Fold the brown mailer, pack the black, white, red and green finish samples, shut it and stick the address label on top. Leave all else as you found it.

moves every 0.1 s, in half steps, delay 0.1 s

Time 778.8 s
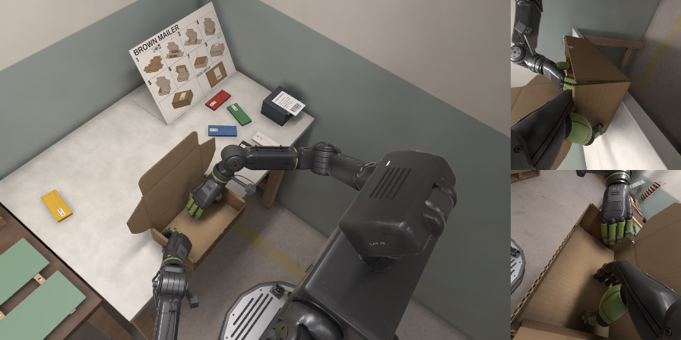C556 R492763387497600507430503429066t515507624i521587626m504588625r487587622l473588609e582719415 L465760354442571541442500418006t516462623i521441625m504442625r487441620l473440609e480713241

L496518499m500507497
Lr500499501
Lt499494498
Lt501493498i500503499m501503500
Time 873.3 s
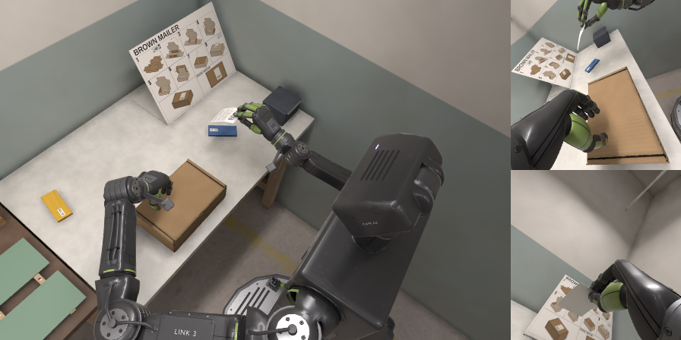C556 R512710445424536554471407521000t515541624i521551626m504553625r487547620l472549609e625737393 L461733379506600498468500405040t515481625i521425625m504426626r488425622l473423609e461686284

R455522412501498502500 L465500490504534507500
R455526412e457524424 L479500494502522506500
R455526412501498502500e466514460
R455524412e474504504
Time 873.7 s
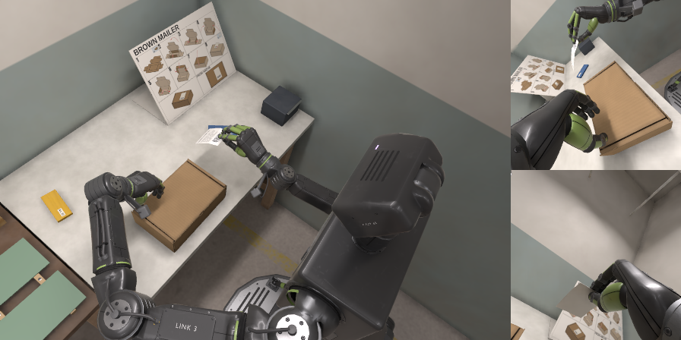C556 R499716423423534554472406519000t515541624i521551626m504553625r487547620l472549609e615743377 L452734378501600500444501417040t515481625i521425625m504426626r488425622l473423609e462686289

R456524413503498501500e469504516
R456524413503498503500e462504518
R456524413e453502523
R456522413e445500520
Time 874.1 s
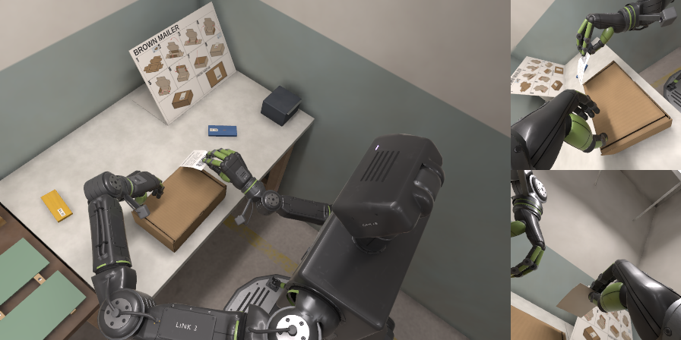C556 R489721404422532554474405518000t515541624i521551626m504553625r487547620l472549609e609744378 L452734378500600500444500417040t515481625i521425625m504426626r488425622l473423609e462686289

R457524419e446504496
R476532451501498502500
R495540483 L505498503
R506542498503500501500 L524500528
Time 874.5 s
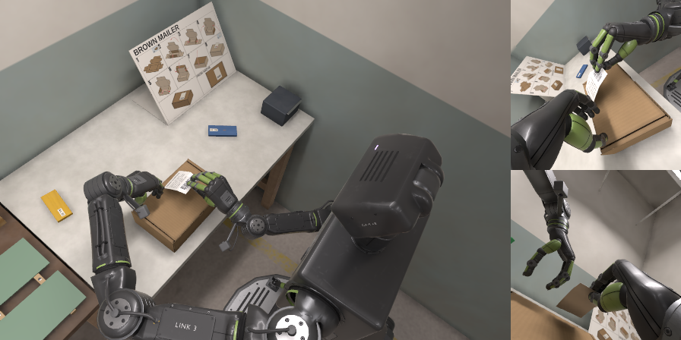C556 R480727388421531554475405518000t515541624i521551626m504553625r487547620l472549609e599745379 L452734378500600500444500417040t515481625i521425625m504426626r488425622l473423609e462686289

R511540496503500503500 L541504556
R515540495505500509500 L549508568
R515538493506500511500t503511496i499489495 L549510568
R511522494504500507500 L546522559e519506553
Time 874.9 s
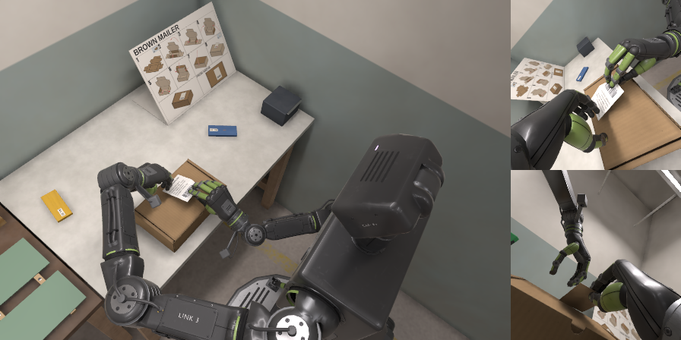C556 R482737387420527554478404515000t515541624i521551626m504553625r487547620l472549609e600745381 L459735387500600500444500417040t515481625i521425625m504426626r488425622l473423609e464687297

R505506496503500503500 L540536546
L525532526
L511524507
L501518497
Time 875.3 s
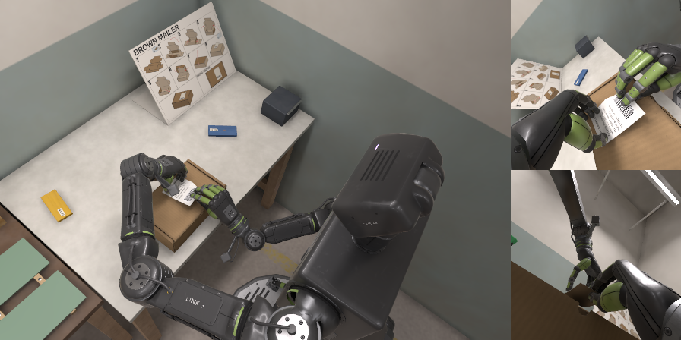C556 R483740386419522555482402512000t516541624i522551626m504553625r487547620l472549609e599744381 L467741397500600500444500417040t515481625i521425625m504426626r488425622l473423609e468689306

L501516497
L502510499
Lm499498500
hold
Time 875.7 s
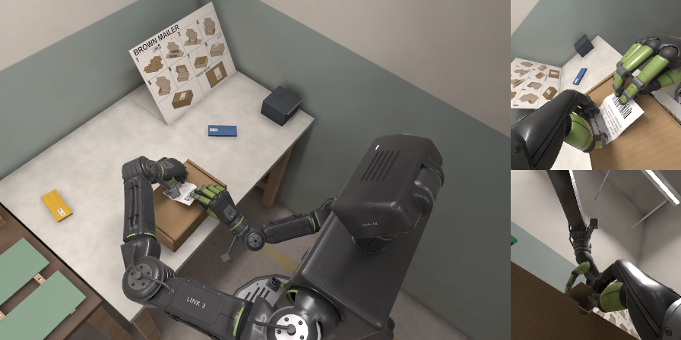C556 R483740386420522555481403513000t516541624i522551626m504553625r487547620l472549609e599744381 L467744398500600501444501417039t515480625i521425625m505427625r488425622l473423609e468691307

hold
Lm500498501
Lt499501499
R503500501
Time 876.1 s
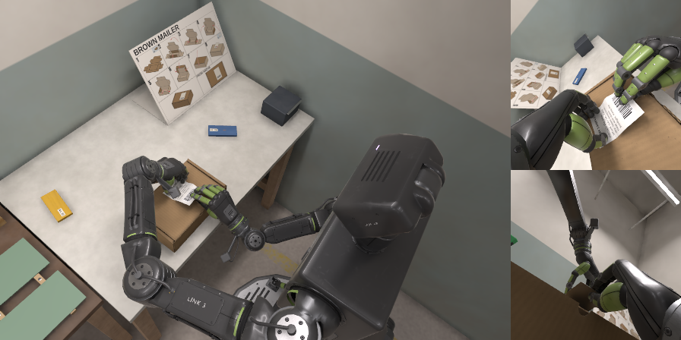C556 R483740386419522555481403513000t516541624i522551626m504553625r487547620l472549609e599744381 L467744398500600500444500417040t515480625i521425625m504426625r488425622l473423609e468691307

Li500501500
hold
R503498501
hold
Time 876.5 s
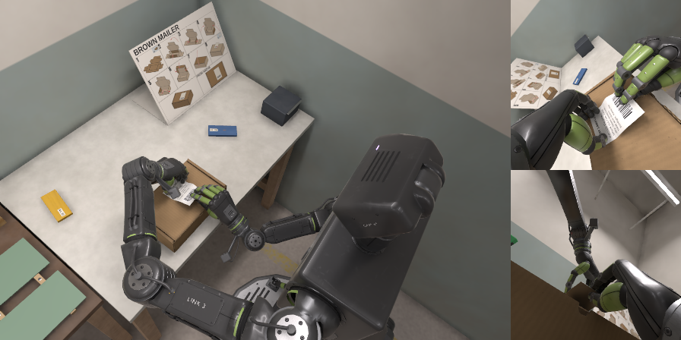C556 R483740386419522555482403513000t516541624i522551626m504553625r487547620l472549609e599744381 L467744398500600501444501417041t515481624i521426625m504426625r488425622l473423609e468691307

Rt501508497i498492497m500497499
Rt500503499i499497499m500499499 Lm500497501
Rt500499500i500501500m500501500r500501500l500501500
Rt500497500i501504500m500503500r500504500l500504500 Lt500499501m500497502
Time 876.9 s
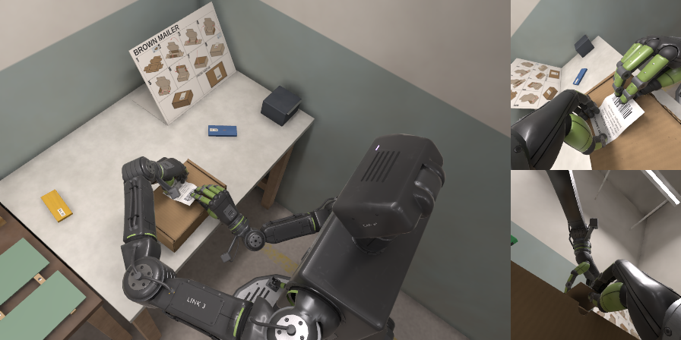C556 R483740386419522555481403512000t516541624i521552626m504553625r487547620l472549609e599744381 L467744398500600501444501417041t515481624i521426625m504426625r488425622l473423609e468691307

Rt500495500i501508501m500505500r500506500l499505500 Lt501498500i500502500m500499501
Rt499488500i500513500m500510500r500514501l499518501 Lt501493499i500504499m500501500
Rt498486500i500509499r500511500l500514500 Li500503500
Rt498488500i499505499r500509501 Lt500497500i500501500
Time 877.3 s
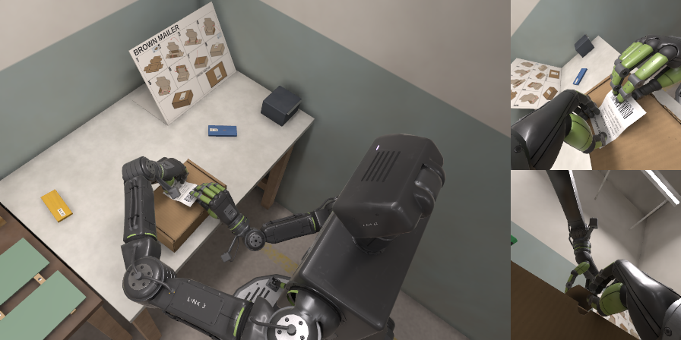C556 R483740387420522555481403513014t517533624i522562626m504561625r487557621l471561610e599744381 L467744398500600501444501417035t515477623i521428625m504427625r488425622l473423609e468691307

Rt497491500i499501500r500505501l501503499 Lt500501501i500499501m500500501
Lt499505501i500496500m500498501
Rr500502500 Lt499506501
R502498499t497495501 Li500496501
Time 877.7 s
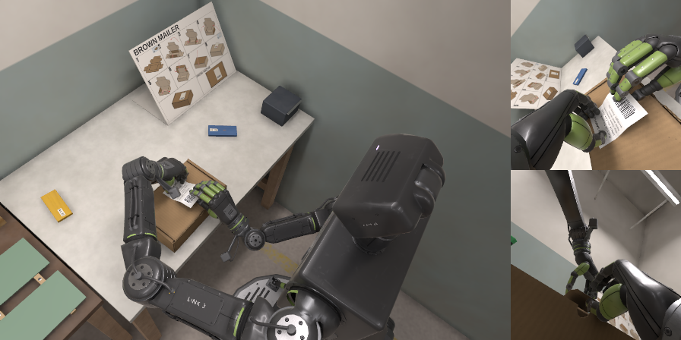C556 R483739386420522555482403513022t516527623i521565626m504564625r487564622l472567609e599744381 L467744398500600501444501417035t515477624i521427625m504427625r488425622l473423609e468691307

R506494498 Lt500506501i500499501m500498501
R528494483
R550492467t498499501 L501506496t500505500
R564488465t499504500e554496498 Li500500499m500498501
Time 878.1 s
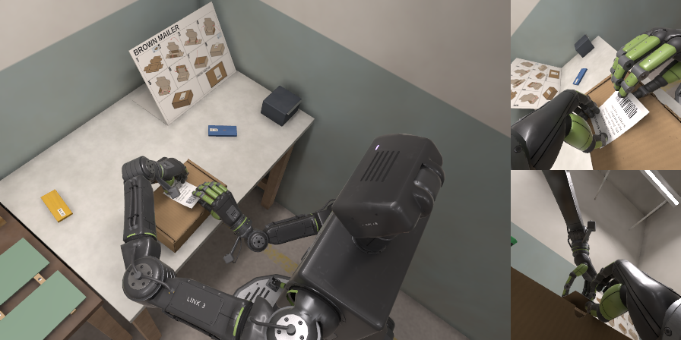C556 R487738384420523555481403513027t514522624i521564626m504564625r487565621l472567609e601745381 L467744398501600501444501417040t516480625i521425626m504426625r488425622l473423609e468691307

R567484474t501506500e556492505
R567480493t502506500e559488513 Li500501499
R562476512 Lt499500500
R559476527t501502500
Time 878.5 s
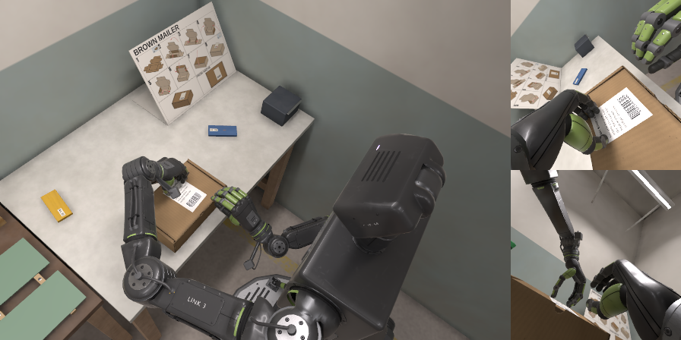C556 R501735381420523555481403513021t515528625i521564626m504564625r487565621l472567609e614743381 L467744398500600501444501417043t515484624i521426625m504426625r488425622l473423609e468691307

R558478538 L501504496t500499500i500500501
R558480542 L501494496t500498500
R553482540 L501484496
R533488523 L505474496t500498500
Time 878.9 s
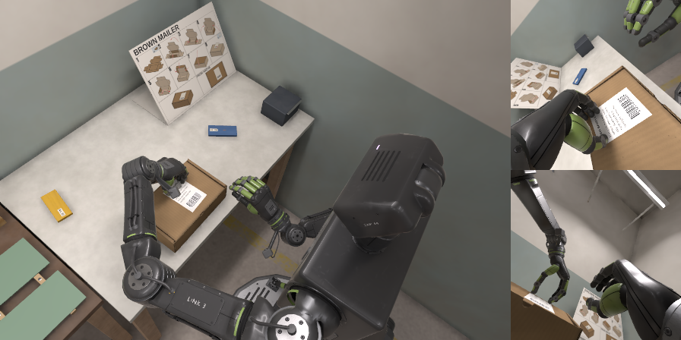C556 R514731389420523555481403513020t515529625i521564626m504564625r487565621l472567609e627737388 L467744398500600500444500417043t515483624i521426626m504424626r488425622l473423609e468691306

L510470493m500501499
R501496497 L525478479
L539492471
L534508476e491502473
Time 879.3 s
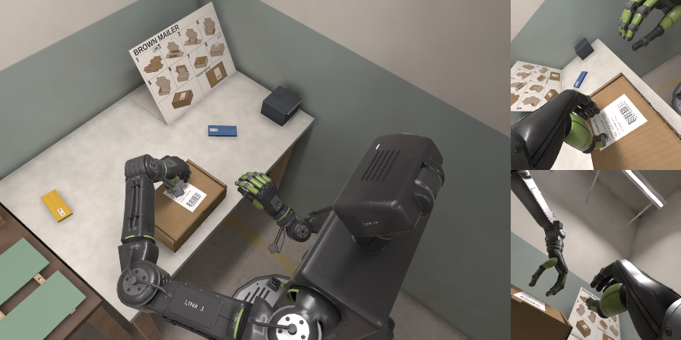C556 R517730391420523555481403513020t515529625i521564626m504564625r487565621l472567609e631735391 L471739395500600500444500417041t515481624i521426626m504425625r488425622l473423609e466689303

L519516488
L507520496
L503524497
R502498499500498500500 L501518497
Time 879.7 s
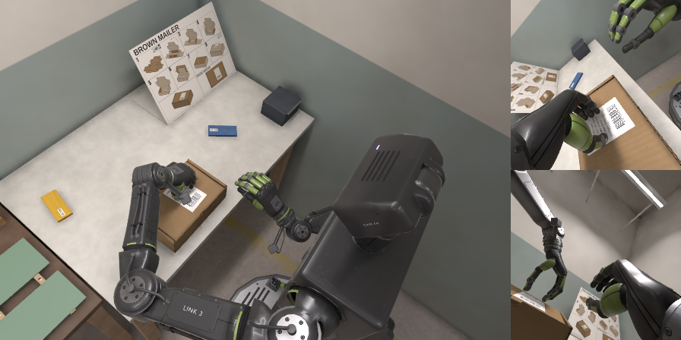C556 R516730391420523555481403513020t515529625i521564626m504564625r487565621l472567609e631735391 L475743393500600500444500417041t515481624i521426626m504425625r488425622l473423609e466690300

hold
L499494498
L501482497
L503470497
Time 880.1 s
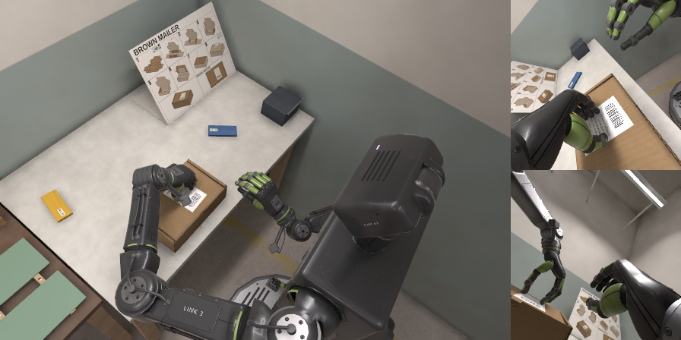C556 R517730391419523554481403513020t515529625i521564626m504564625r487565621l472567609e631735391 L475744393500600500444500417041t515481624i521426626m504425625r488425622l473423609e466692300

L508470493
R501498497 L526480481
L541492472
L536506476
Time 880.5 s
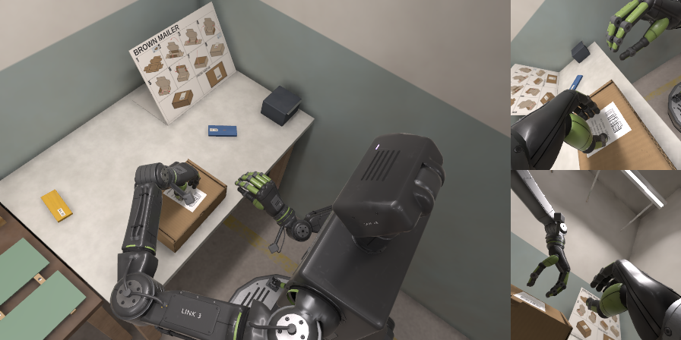C556 R516730391419523554481403513020t515529625i521564626m504564625r487565621l472567609e631734391 L478739390500600500444500417041t515481624i521426626m504425625r488425622l473423609e465690297

L519518486
L507524496
L501524497
L501516497
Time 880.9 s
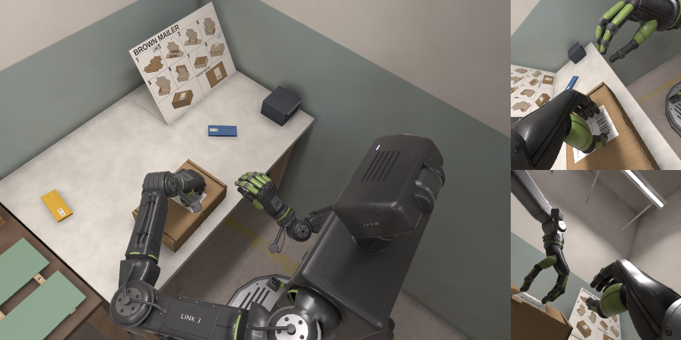C556 R516730391419523554481403513020t515529625i521564626m504564625r487565621l472567609e631735391 L482743388500600500444500417041t515481624i521426626m504425625r488425622l473423609e464692294

hold
L501490497
L501472496
L495446485500496500500e486470483
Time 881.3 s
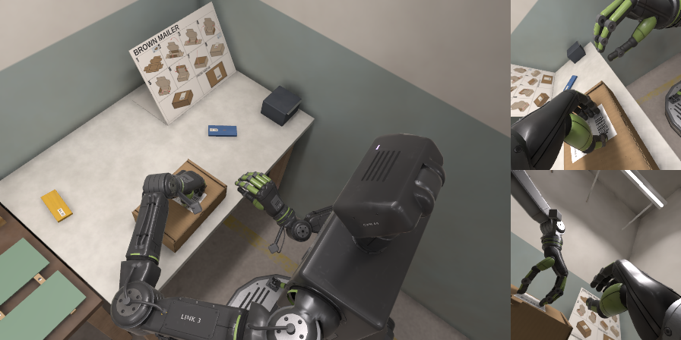C556 R516730391419523554481403513020t515529625i521564626m504564625r487565621l472567609e631735391 L482744388500600500444500417041t515481624i521426626m504425625r488425622l473423609e465693294

L487430464500492500500e480460462
L474442439500486500500e481468433
L465466417500482500500e487480412
L462478407500480500500e493484399
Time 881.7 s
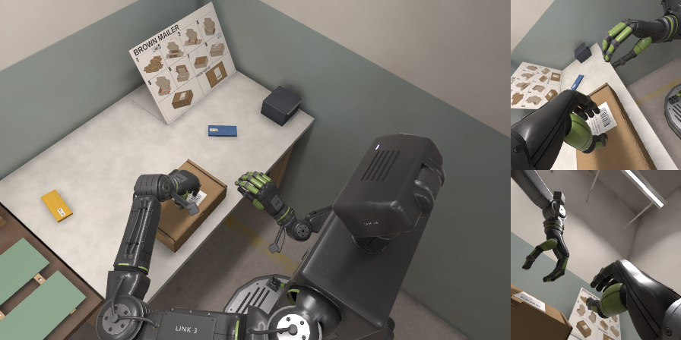C556 R517730391419523554481403513020t515529625i521564626m504564625r487565621l472567609e631735391 L479733380500600500449500414041t515481624i521426626m504425625r488425622l473423609e461686285

L462478407500480500500
L462478407499480498500
L463478409499478498500
L463478409498478501500
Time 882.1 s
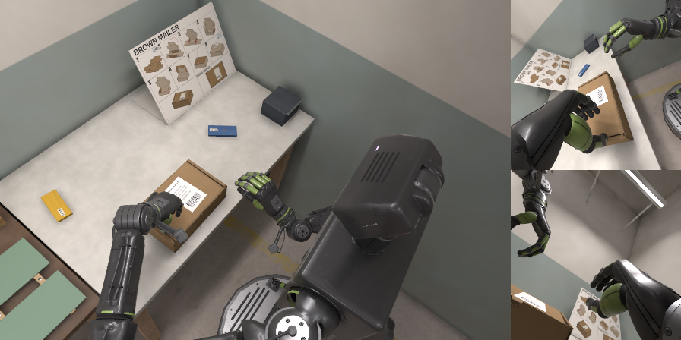C556 R516730391419523554481403513020t515529625i521564626m504564625r487565621l472567609e631735391 L469727357500600501465501406041t515481624i521426626m504425625r488425622l473423609e461683263

L467480416498482501500
L481488447500490500500
L495494483500496500500
hold
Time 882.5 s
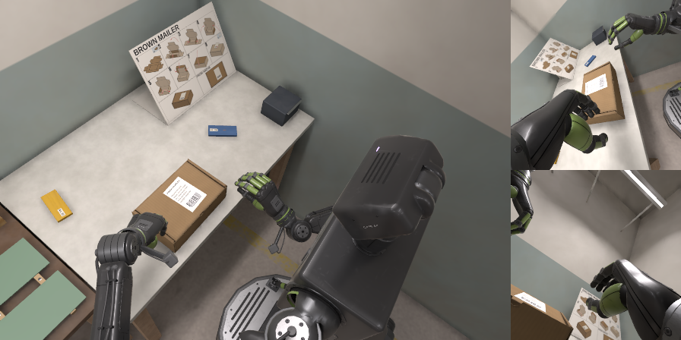C556 R516729391419522554481403512020t515529625i521564626m504564625r487565621l472567609e631735391 L462724343500600501476501403041t515481624i521426626m504425625r488425622l473423609e465680246

hold
hold
hold
R503500501 L503498501
hold
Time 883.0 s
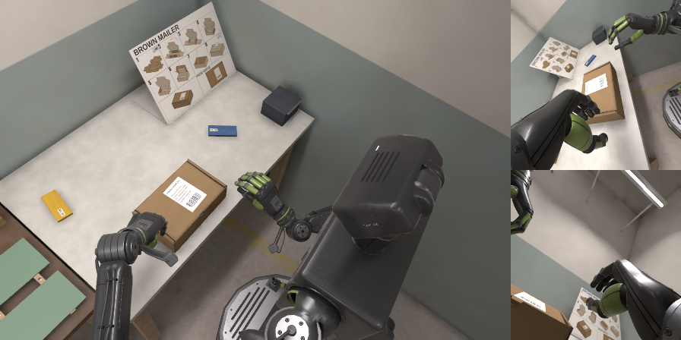C556 R516730391419523554481403513020t515529625i521564626m504564625r487565621l472567609e631735391 L462724343500600500476500403041t515481624i521426626m504425625r488425622l473423609e465679246

hold
hold
hold
hold
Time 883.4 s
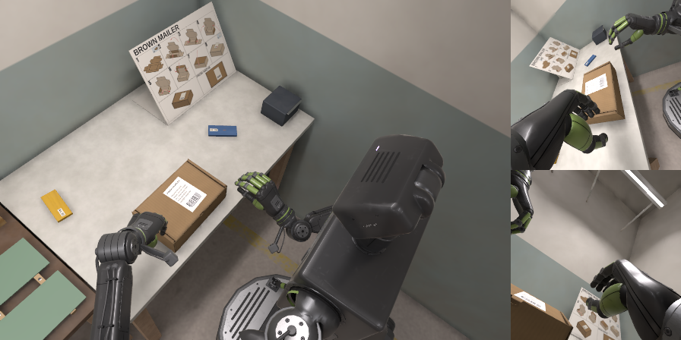C556 R516730391419523554481403513020t515529625i521564626m504564625r487565621l472567609e631735392 L462724344500600500476500403041t515481624i521426626m504425625r488425622l473423609e465679246

hold
hold
hold
hold
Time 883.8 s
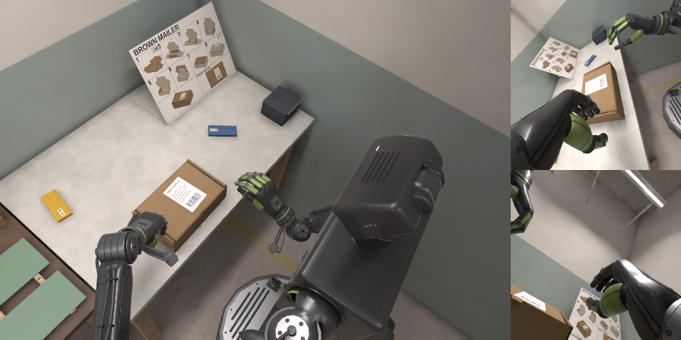C556 R516730391419523554481403513020t515529625i521564626m504564625r487565621l472567609e631735392 L462724344500600500476500403041t515481624i521426626m504425625r488425622l473423609e465679246

done
